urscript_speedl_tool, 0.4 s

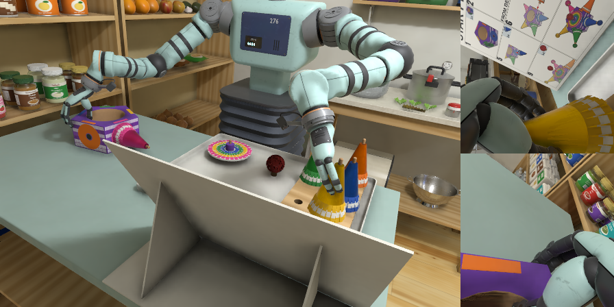R -455 391 923, 0 100 -1, -85 0 -52, 36, tips 12 14 104, 18 63 105, 3 62 106. L 228 325 533, 47 88 -9, 18 0 98, 36, tips 12 -13 104, 18 -63 105, 3 -61 105. Base. Camera 470, 3 45 89, 100 -6 0

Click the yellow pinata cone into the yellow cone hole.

speedl(in_tool([-0.055, -0.010, 0.001, 0.01, -0.01, 0.71]), a=5) # right
rq_move(189) # right
set_thumb([0.003, 0.000, 0.000]) # right
set_index([0.000, 0.000, 0.000]) # right
set_middle([0.000, -0.002, 0.000]) # right
speedl(in_tool([0.149, 0.115, -0.107, -0.13, 0.44, 0.03]), a=5) # left
rq_move(187) # left
set_thumb([0.000, 0.000, 0.000]) # left
set_index([0.000, 0.000, 0.000]) # left
set_middle([0.000, 0.000, 0.000]) # left
set_base([0.000, 0.000, 0.000])
